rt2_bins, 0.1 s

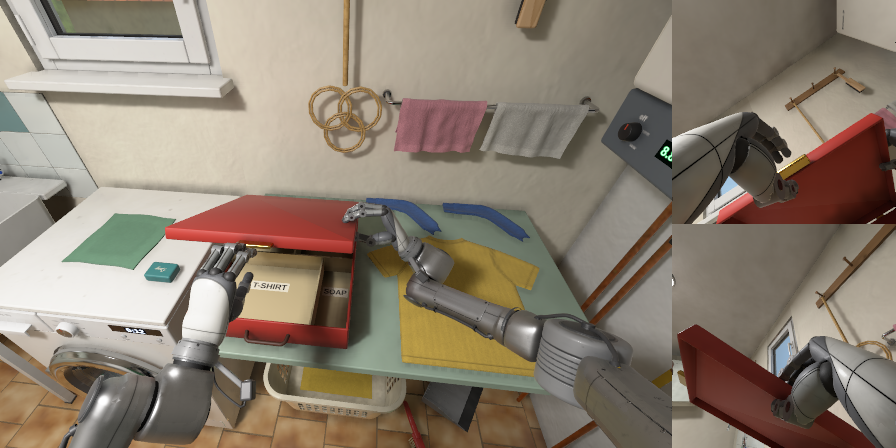R 699 35 232, -3 100 -7, 46 8 88, 15, tips 16 32 134, 25 62 135, 7 63 135, -11 63 132. L 500 207 286, 95 -8 -29, -29 2 -96, 34, tips 14 -26 134, 24 -76 136, 7 -76 135, -11 -77 131. Base. Head 6 40. Camera 139 9 708, 76 8 -65, 10 -99 0

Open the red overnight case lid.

0 129 128 130 129 129 128 255 128 128 128 128 128 128 128 128 128 128 128 128 128 128 128 128 128 128 171 128 128 128 128 128 128 128 128 128 128 128 128 128 128 128 128 128
